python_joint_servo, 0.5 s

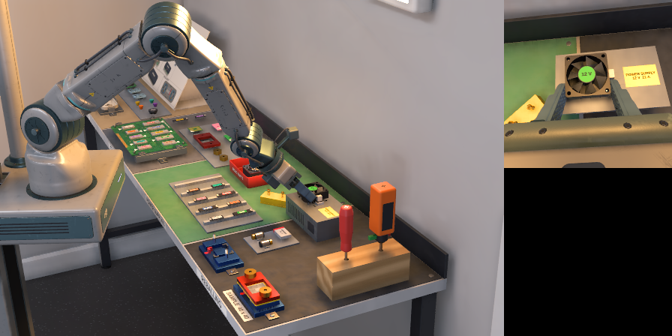R joints 23 49 32 117 6 -18 141, 637 84 84, 61 27 -74, 41 -91 0, 59. Torso joints 586. Base. Camera 556 -1690 943, -2 91 -41, 100 1 -3
arm.servo_j([0.397, 0.848, 0.551, 2.040, 0.107, -0.320, 2.463])
arm.gripper.move(0.059)
torso.move(0.586)
base.move(0.000, 0.000, 0.000)

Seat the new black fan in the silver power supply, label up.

arm.servo_j([0.397, 0.880, 0.550, 2.034, 0.098, -0.342, 2.455])
arm.gripper.move(0.073)
